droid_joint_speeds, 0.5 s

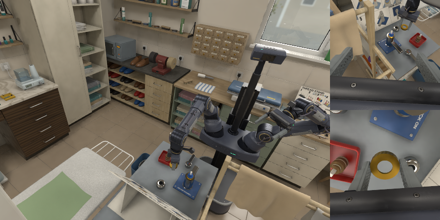R joints -10 51 -18 52 -6 79 62, 625 -235 120, 0 0 -100, 89 45 0, 48. L joints -89 -31 -37 103 -40 60 -172, 391 139 428, 65 -54 -53, -64 -77 0, 110. Torso joints 477. Base. Camera 1275 -1 993, -73 -37 -58, -51 86 9

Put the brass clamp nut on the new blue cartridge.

[-0.25, 0.09, 0.15, -0.24, -0.09, 0.25, -0.40, 0.65, 0.00, 0.00, 0.00, 0.00, 0.00, 0.00, 0.00, 0.00, 0.000, 0.000, 0.000, 0.000]
